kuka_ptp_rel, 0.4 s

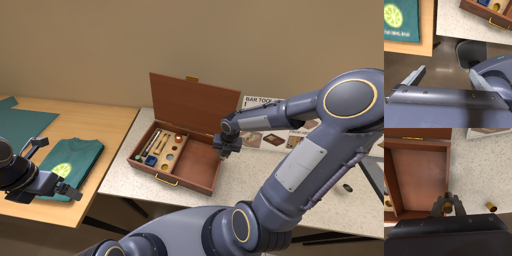R joints 10 17 7 125 -34 42 50, 354 -245 151, 0 0 -100, -43 -90 0, 27. L joints 7 -15 -4 119 -22 73 -25, 271 330 302, 0 0 -100, -34 -94 0, 110. Torso joints 576. Base. Head -14 50. Camera 45 -18 765, 62 -15 -77, -24 -97 0

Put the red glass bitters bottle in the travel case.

R: PTP_REL {A1 -12.09, A2 13.91, A3 1.68, A4 -16.06, A5 1.28, A6 7.08, A7 13.77}
R: GRIP(20.5)
L: PTP_REL {A1 0.01, A2 -0.05, A3 -0.01, A4 0.04, A5 0.00, A6 -0.01, A7 -0.02}
